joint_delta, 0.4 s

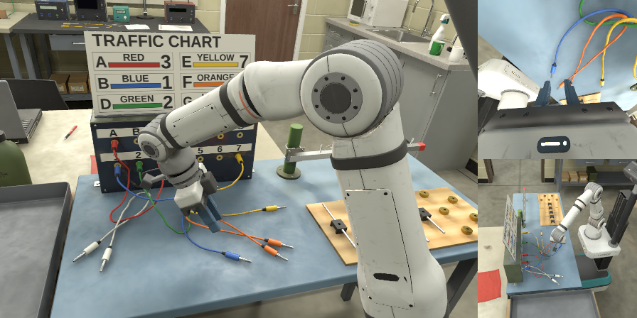R joints -35 20 105 -16 80 153, 429 183 958, -18 -45 -87, 93 -37 0, 27. Torso joints 407. Base. Camera -108 362 1464, 79 -33 -52, -34 -94 8

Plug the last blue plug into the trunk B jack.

R538497545547468583500 B500500500
